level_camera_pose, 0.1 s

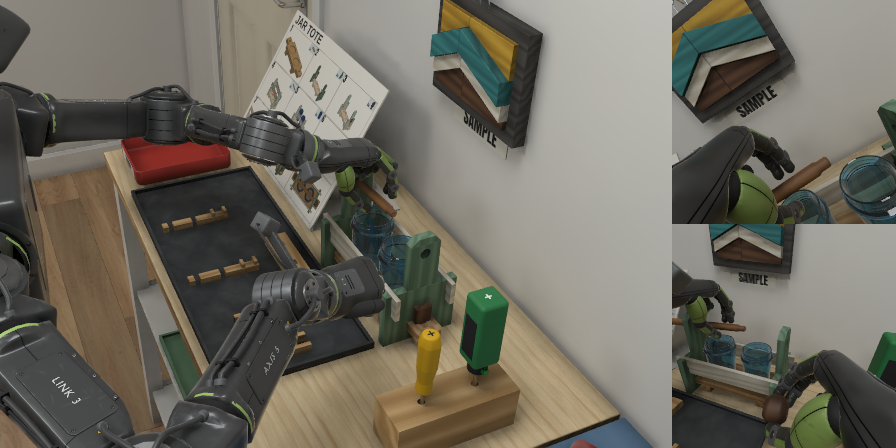R 25 751 901, -9 81 58, 89 -20 41, 23, tips 16 27 124, 23 67 125, 6 64 125, -10 43 56, -22 42 51. L 81 740 1133, 43 90 9, -80 43 -42, 30, tips 16 -24 124, 24 -69 126, 7 -70 125, -10 -40 66, -22 -39 60. Base. Camera 916, 1 57 82, 100 -2 0
R506688475491581558589480541023t500500500i500500500m500500500r500500500l500500500 L520685533543590509420543458030t500500500i500500500m500500500r500500500l500500500 B500500500

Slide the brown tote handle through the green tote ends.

R506688475491581558589480541008t501512497i499490497m500496498 L520685533543590509420543458023t499495500i500507500m500505500
